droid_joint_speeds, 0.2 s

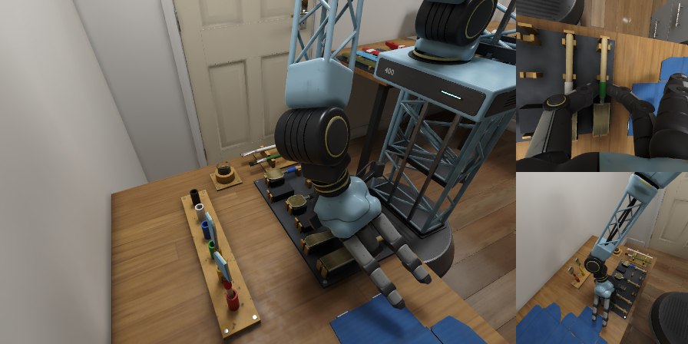R joints -4 50 27 103 -1 45 -68, 570 327 40, -36 21 -91, -1 97 22, 6, tips 0 -15 175, 30 116 165, 0 15 177, -30 119 162. Torso joints 492. Camera 861 539 495, -28 -72 -64, -92 40 -4

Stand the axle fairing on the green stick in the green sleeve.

[0.00, -0.01, 0.00, 0.00, 0.00, 0.00, 0.00, 1.00, 0.000, 0.000, 0.000, 0.000, -0.023, 0.017, 0.000, 0.000, 0.000, 0.000, -0.020, 0.012, 0.000]
